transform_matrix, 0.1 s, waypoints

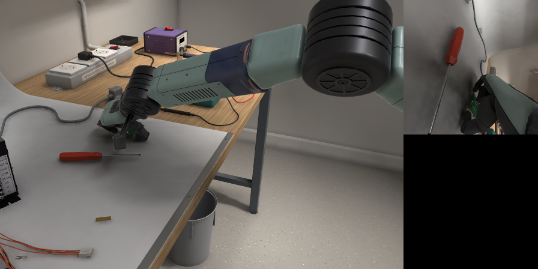R 594 509 1, 42 -40 -82, 72 70 3, 31, tips 15 15 107, 16 78 108, 6 43 74, -10 40 66, -21 39 60. Camera -218 692 448, 80 -37 -48, -42 -91 2
matrix: -0.560 0.716 0.416 0.594 0.596 0.697 -0.398 0.509 -0.575 0.025 -0.818 0.001; gripper: 0.031; thumb: 0.015 0.015 0.107; index: 0.016 0.078 0.108; middle: 0.006 0.043 0.074; ring: -0.010 0.040 0.066; little: -0.021 0.039 0.060

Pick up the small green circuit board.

matrix: -0.561 0.710 0.425 0.595 0.595 0.703 -0.389 0.508 -0.575 0.035 -0.817 -0.001; gripper: 0.026; thumb: 0.016 0.020 0.106; index: 0.017 0.073 0.107; middle: 0.007 0.043 0.074
